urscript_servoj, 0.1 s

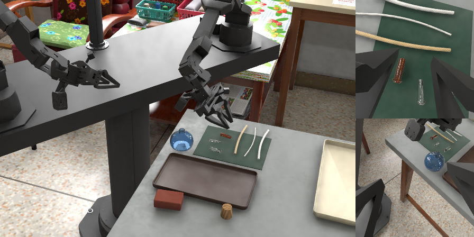R joints 26 -15 144 83 40 43, 295 -212 207, 22 81 -54, 94 -2 34, 66. L joints 57 52 61 138 -72 104, 468 78 65, 53 34 -77, 53 -85 0, 34. Camera 1328 -737 860, -67 49 -55, 58 81 2
servoj([0.4512, -0.2681, 2.5141, 1.4466, 0.6954, 0.7484]) # right
rq_move(0) # right
servoj([0.9949, 0.9039, 1.0639, 2.4148, -1.2595, 1.8193]) # left
rq_move(122) # left

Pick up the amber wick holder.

servoj([0.9906, 0.9076, 1.0863, 2.4023, -1.2317, 1.8391]) # left
rq_move(123) # left
